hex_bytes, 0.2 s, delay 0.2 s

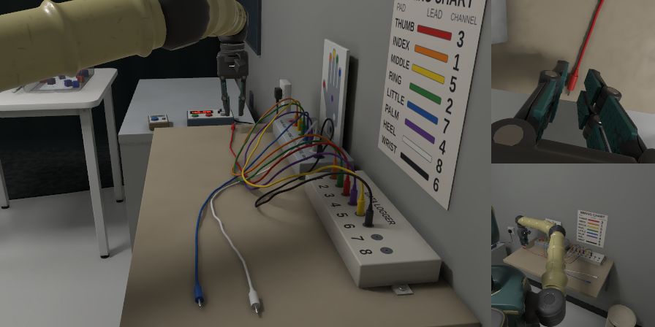R -32 352 1248, 1 100 -1, -100 1 -1, 23. Base. Camera 1219, 0 38 92, 100 0 0

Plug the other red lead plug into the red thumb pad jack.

7FE8037FC7F77FA809CA5800800800
